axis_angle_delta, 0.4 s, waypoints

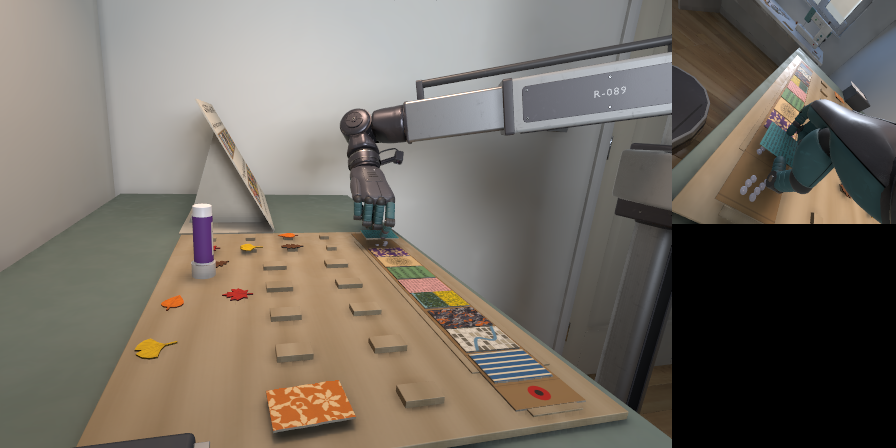R 532 -272 887, 0 4 -100, 15 99 4, 16, tips 16 23 105, 17 74 105, 7 33 77, -8 29 70, -17 31 61. Base. Camera 880 365 1100, -37 -89 -26, -93 36 5

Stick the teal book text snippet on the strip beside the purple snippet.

position: -0.2 -0.6 -0.4; rotation: -0.77 0.64 0.00 0.3; gripper: 0.1; thumb: 0.0 0.3 -0.1; index: 0.0 -0.4 -0.1; middle: 0.0 0.0 0.0; ring: 0.0 0.0 -0.1; little: 0.1 0.0 0.1
base: 0.0 0.0 0.0
